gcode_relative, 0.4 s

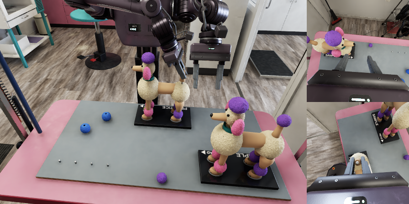R 433 215 266, 9 47 -88, 98 -18 0, 19. L 636 271 355, 47 0 -88, 0 -100 0, 57. Base. Camera 1154 152 703, -77 -7 -63, -9 100 0

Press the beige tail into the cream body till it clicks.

T1 G91 G1 X0.2 Y-0.1 Z-14.5 A0.0 B0.0 C0.0 S7.3
T2 G91 G1 X0.0 Y-0.4 Z0.1
